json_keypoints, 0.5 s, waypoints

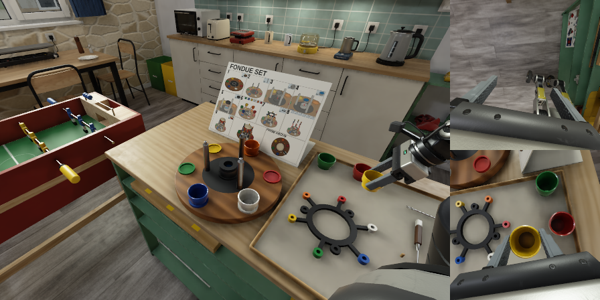R 226 -631 85, 44 18 -88, 37 -93 0, 56. L 330 330 286, 0 0 -100, 0 -100 0, 110. Base. Head -34 37. Camera 111 -49 506, 66 -45 -61, -56 -83 0
{"right": {"points": [172.6, -652.5, 190.4, 211.3, -596.0, 84.8, 239.8, -666.7, 84.9]}, "left": {"points": [329.5, 329.8, 406.1, 329.8, 264.8, 286.1, 329.5, 394.8, 286.1]}, "base": [0.0, 0.0, 0.000], "head": [-0.599, 0.651]}

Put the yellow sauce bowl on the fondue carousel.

{"right": {"points": [315.5, -599.0, 242.0, 357.8, -547.9, 136.6, 381.3, -609.8, 136.8]}, "left": {"points": [329.8, 330.0, 406.0, 330.0, 265.0, 286.0, 329.7, 395.0, 285.9]}}
